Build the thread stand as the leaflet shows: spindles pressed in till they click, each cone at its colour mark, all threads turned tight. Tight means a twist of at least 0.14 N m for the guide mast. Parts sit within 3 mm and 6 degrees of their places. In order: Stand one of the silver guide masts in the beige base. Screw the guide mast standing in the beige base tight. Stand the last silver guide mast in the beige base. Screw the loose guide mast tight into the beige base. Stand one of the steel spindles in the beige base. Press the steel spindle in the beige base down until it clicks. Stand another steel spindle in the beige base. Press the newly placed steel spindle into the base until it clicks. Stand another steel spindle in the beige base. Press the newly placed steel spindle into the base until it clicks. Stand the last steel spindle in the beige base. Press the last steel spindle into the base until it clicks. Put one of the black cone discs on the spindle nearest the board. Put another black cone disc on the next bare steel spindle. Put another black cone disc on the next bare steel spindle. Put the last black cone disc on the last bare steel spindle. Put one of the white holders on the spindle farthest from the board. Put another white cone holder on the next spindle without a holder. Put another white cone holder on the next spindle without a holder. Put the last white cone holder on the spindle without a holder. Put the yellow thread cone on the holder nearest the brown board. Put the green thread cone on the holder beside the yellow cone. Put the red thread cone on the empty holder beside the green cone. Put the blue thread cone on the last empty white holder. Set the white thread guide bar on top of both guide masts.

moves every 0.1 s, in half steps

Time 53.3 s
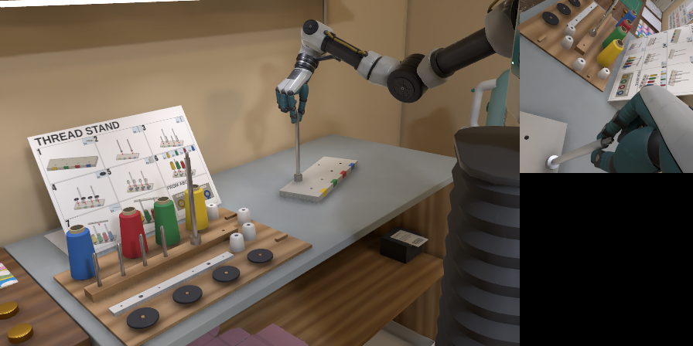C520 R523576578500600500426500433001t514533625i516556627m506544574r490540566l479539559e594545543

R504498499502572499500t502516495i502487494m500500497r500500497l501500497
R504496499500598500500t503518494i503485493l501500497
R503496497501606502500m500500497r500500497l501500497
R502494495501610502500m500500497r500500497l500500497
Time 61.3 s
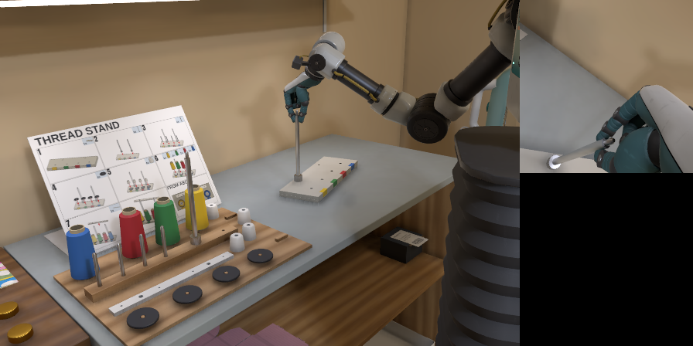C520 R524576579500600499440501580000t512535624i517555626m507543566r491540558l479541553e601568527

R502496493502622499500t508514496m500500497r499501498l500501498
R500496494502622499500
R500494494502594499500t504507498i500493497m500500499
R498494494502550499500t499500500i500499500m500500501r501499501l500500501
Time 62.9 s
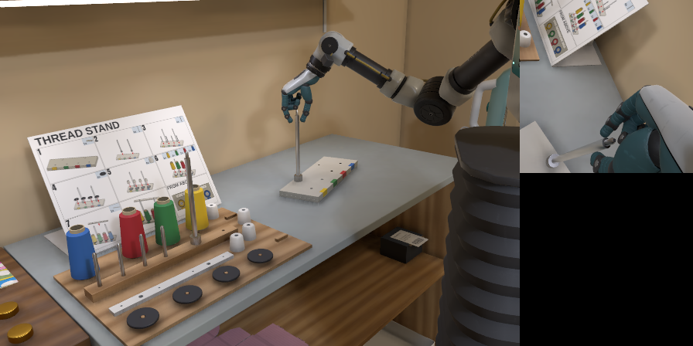C520 R523576578501600501400501501009t514530624i515565625m506543573r490539565l478539559e609560540

R500496496498390501500t501504500i500496500m500501502r500501501
R499496498499390503500
R499494496496404501500i500495500
R500494496498440501500t500503500i500495500l501500500
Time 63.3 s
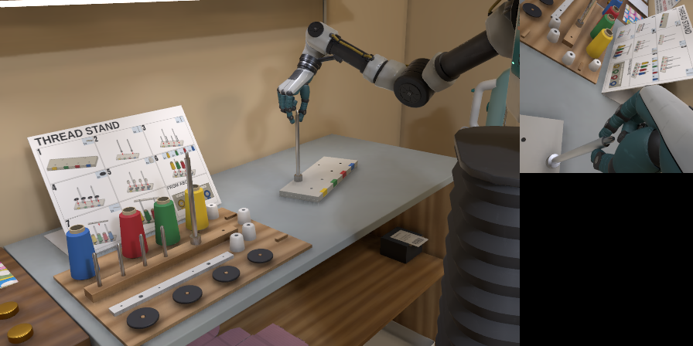C520 R523576578500600500422500438004t515533624i516560625m506544574r490540566l478539559e598549544

R502494495500472500500i501495500
R505494496500490500500t500499500i501495500
R503494497500508500500t500499500i500497500
R502496499500548500500t501505499i501495498m500500499
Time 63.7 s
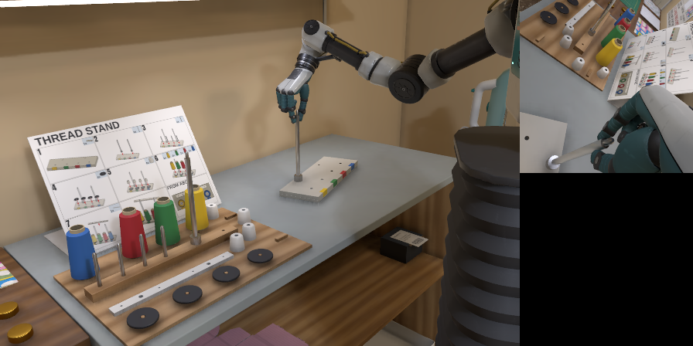C520 R523576578500600500423500436003t515532624i516557626m506544574r490540566l479539559e594546544

R504498499502584499500t501509498i501492497m500500497r500500497l500500497
R506496498500604500500t501508498i501494497
R503496497501608502500t501508498i501491497m500500497r500500497
R500496496501612502500t503509497i502489496m500500497r500500497l501501498
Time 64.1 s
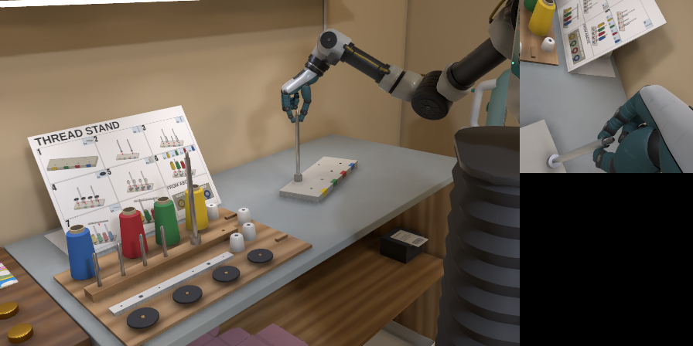C520 R523576579500600500400500499000t513535624i516556625m506544571r490540562l479539556e608557543

R500496496503616501500t504510497i502488495m500500497l501501498
R500496496500620500500t504512496i502487495m500500497r500500497l500501498
R502496495500620500500t505513496m500500497r500500497l500500498
R502494493502622499500m500500497l500500498
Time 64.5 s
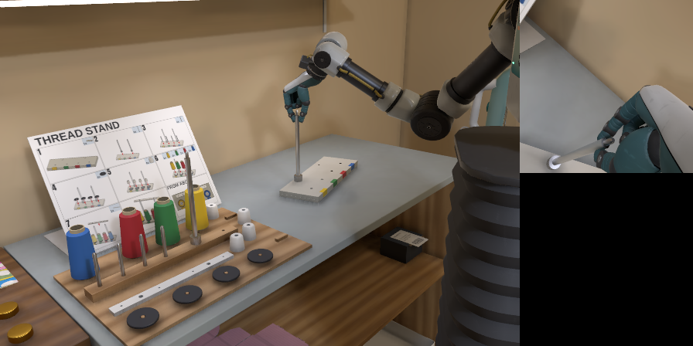C520 R524576579499600499429500571000t512535624i516555625m506544567r491540559l479540554e604567531

R500496494501622497500t506512496m500500497r499501498l500501498
R500496494501622497500m500500497l500501498
R500494494501618497500
R497494493502582499500t507513496m500501498r500501499l500501499
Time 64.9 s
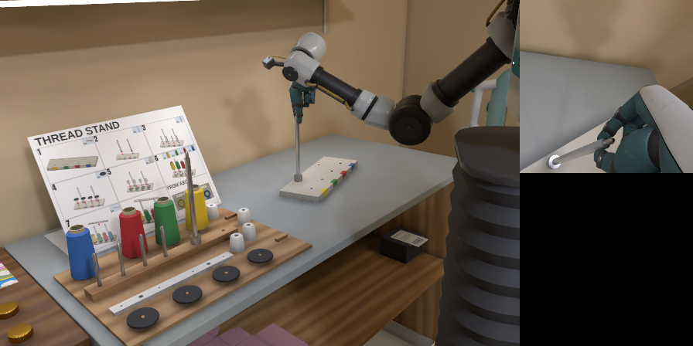C520 R524576579499600499493501600000t512535623i516555625m506544564r490541557l478541552e586565517

R497494493502540499500
R498494494
Rr500501499
hold
R500496496500500500500
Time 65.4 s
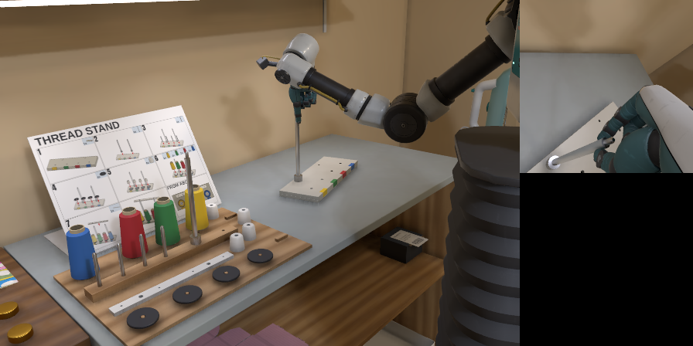C520 R524576579500600500511500599000t513535624i516556625m506545563r490542556l478542551e583563515

hold
hold
R499496496
Rt505509498i501491497
R496494495499496498500t501503499i500498499
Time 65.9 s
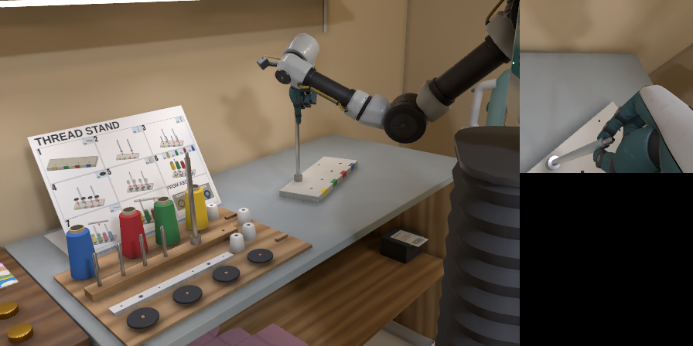C520 R524576579499600501511499599001t513535624i516556625m506545563r490542556l478542551e583564515

R494494496499492498500t500499500i500501500
R496494495499490498500t500497500i499503500
R499496496500482500500t501495500i499504500
R501496497498448501500
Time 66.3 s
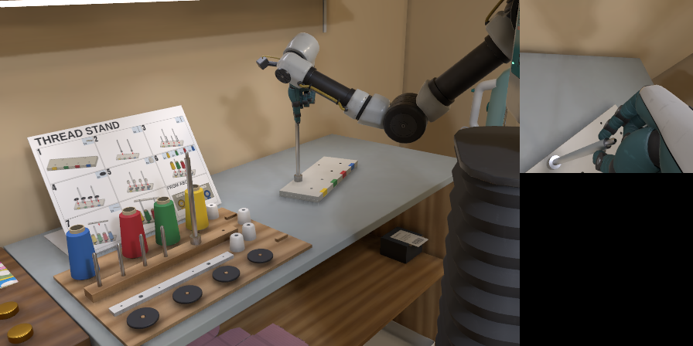C520 R523576578500600500504500600006t513532624i516559625m506545563r490542556l478542551e583564515

R502496499498412501500t501499500i500503500m500500501r500500501
R504496499500388500500t501500500i499503500m500501503r500498503l500500503
R503496497500384500500t502500501i500503500m500498506r500498506l501498505
R501496497500384500500m500496506r500499504l501498506
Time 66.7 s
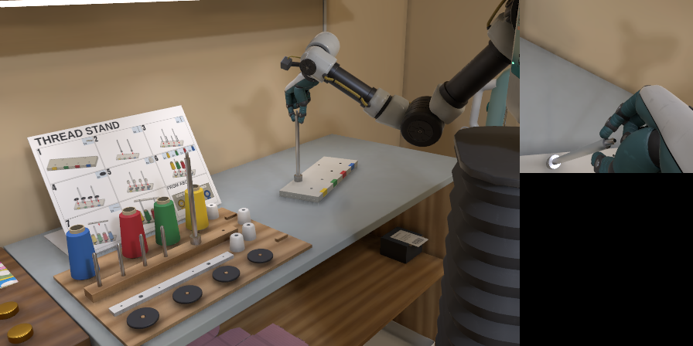C520 R524576578501600500443501582009t514530624i515563625m507545566r490541559l478541554e598568524

R499494496500384500500i500501500m500499506
R499496496499384503500m500500505r500500502l500500502
R499496496498384501500m500501504l500500502
R501496497498388501500r500500502
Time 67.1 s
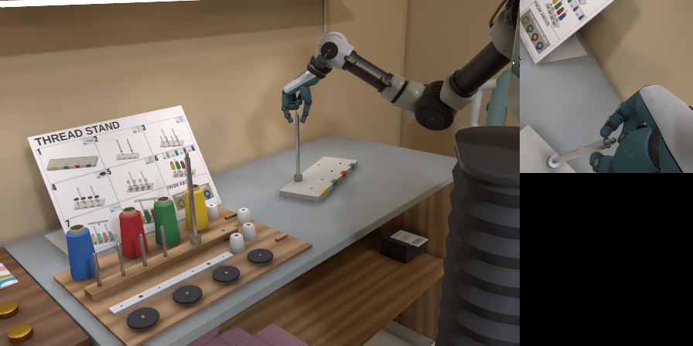C520 R523576579501600501402501518009t515530625i515564625m507543573r490540563l479540558e609561539

R500494496498390501500t500506500i500495500r500500503l500499502
R499494498497390503500
R499494496497394503500t500506500i500494500
R499494496499424503500t500506500i501494500
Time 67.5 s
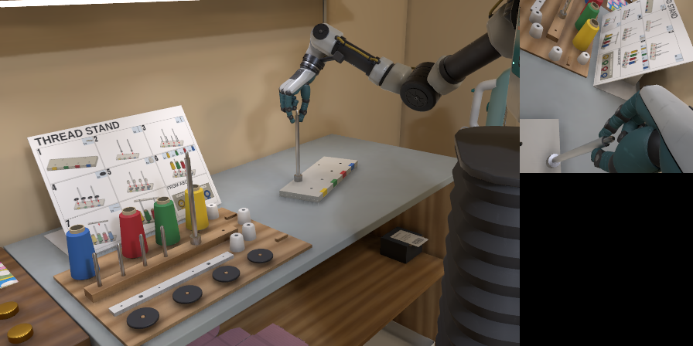C520 R523576579500600500415500447002t515534625i516560626m507543574r490540566l478539560e599550544

R500494494500460500500t500501500i501494500
R502496495500486500500t500504499i500497500
Rt501509497i501494498m500500499r500500499l501500499
R504498499500532500500t502516495i502489496m500500497r500500497l501500497
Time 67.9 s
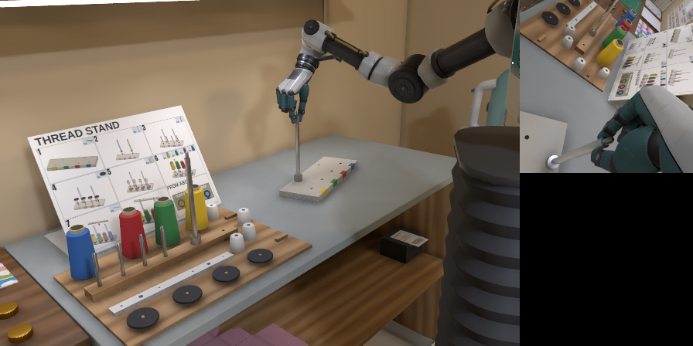C520 R523576578500600500426500432001t515534625i516557626m507543574r490540566l478539560e594546544

R504496499502572499500t502518494i503486494
R503496497502598499500m500500497r500500497l501500497
R502496495500606500500i502486494m500500497r500500497l501500497
R502496495500612500500t505515494m500500497
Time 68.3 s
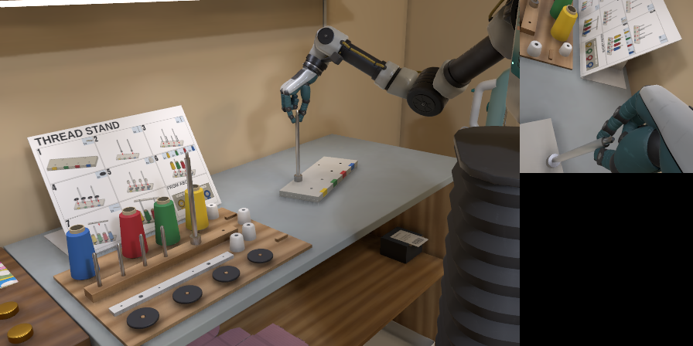C520 R523576579501600500402501482000t512537624i517557626m507544570r490540562l479539556e607556543

R500494496501616502500m500500497r500500497l500500498
R500494496501618502500t508515495m500500497l500500498
R500494496501620502500m500500497r500501497l500500498
R500494496502620499500
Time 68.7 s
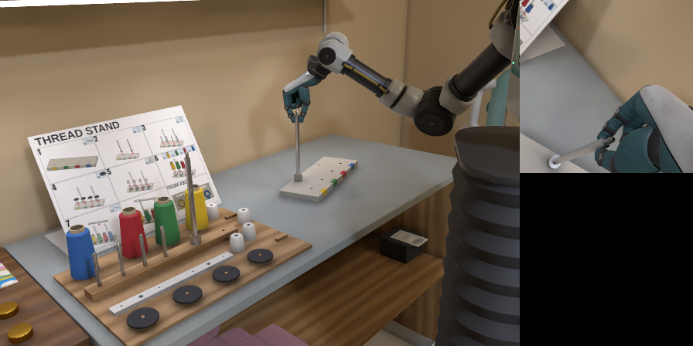C520 R524576579500600499418500557000t511536624i516556625m507544566r491540558l479539553e606566532

R500494494502622499500t508516495i502487495m500500497l500501498
R500494494501622497500
R498494494501622497500t509516495m500501498r499501499l500501499
R498494494501600497500t505509498i501493498m500501500
